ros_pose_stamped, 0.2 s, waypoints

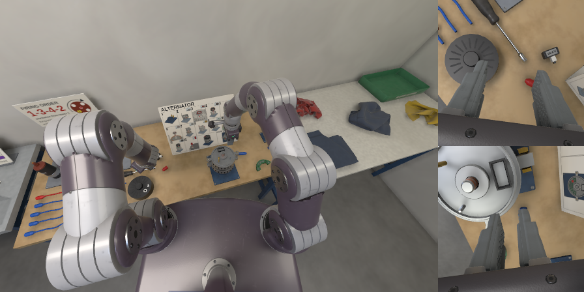R 465 -52 205, 0 1 -100, 98 22 1, 19. L 333 345 221, 28 47 -84, 86 -51 -1, 52. Base. Head 0 58. Camera 12 1 882, 53 0 -85, 0 -100 0
right_pose: {position: {x: 0.4653, y: -0.0524, z: 0.2047}, orientation: {x: -0.626, y: -0.780, z: -0.006, w: 0.003}}
right_gripper: {position: 0.0192}
left_pose: {position: {x: 0.3327, y: 0.3448, z: 0.2213}, orientation: {x: -0.834, y: -0.471, z: -0.248, w: 0.144}}
left_gripper: {position: 0.0524}
base: {forward: 0.0000, left: 0.0000, turn_left: 0.000}
head: {pan: -0.001, tilt: 1.011}

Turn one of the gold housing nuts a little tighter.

right_pose: {position: {x: 0.4353, y: -0.0824, z: 0.1947}, orientation: {x: -0.567, y: -0.824, z: -0.001, w: 0.001}}
right_gripper: {position: 0.0185}
left_pose: {position: {x: 0.3326, y: 0.3454, z: 0.2210}, orientation: {x: -0.835, y: -0.470, z: -0.248, w: 0.145}}
base: {forward: 0.0000, left: 0.0002, turn_left: 0.000}
